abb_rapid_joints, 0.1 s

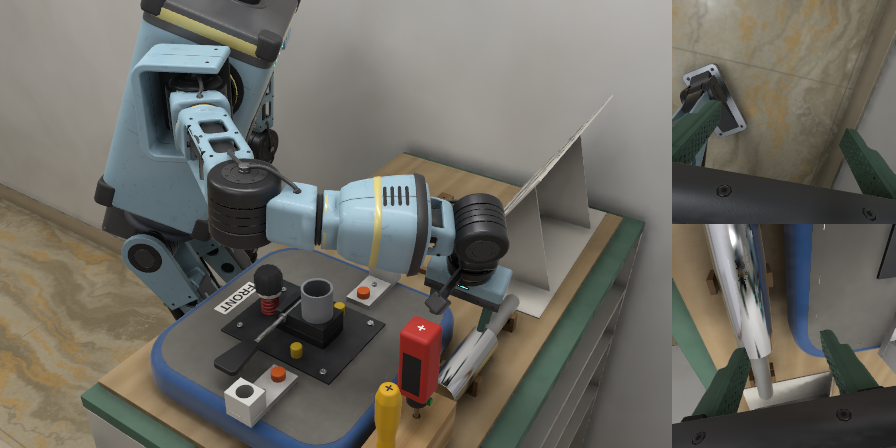R joints 111 71 -93 75 -71 86 114, 491 -501 961, -2 32 -95, -93 35 13, 66. L joints 21 11 -118 24 -4 -18 91, -24 280 340, -4 9 -100, 50 87 6, 110. Torso joints 446. Base. Camera 365 -1332 1648, -6 84 -54, 100 7 0
T_ROB_R: MoveAbsJ [110.9,71.1,-92.9,75.0,-70.9,86.2,114.2], vmax, fine, tool0;
T_ROB_R: g_MoveTo 65.5;
T_ROB_L: MoveAbsJ [21.5,11.2,-118.1,24.4,-3.5,-18.2,91.4], vmax, fine, tool0;
T_ROB_L: g_MoveTo 110.0;
Set_torso [446.2];
Set_base [0.0,0.0,0.0];

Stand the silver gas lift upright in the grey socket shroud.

T_ROB_R: MoveAbsJ [108.8,65.9,-92.7,66.1,-68.6,85.3,117.9], vmax, fine, tool0;
Set_base [-0.2,0.1,0.0];
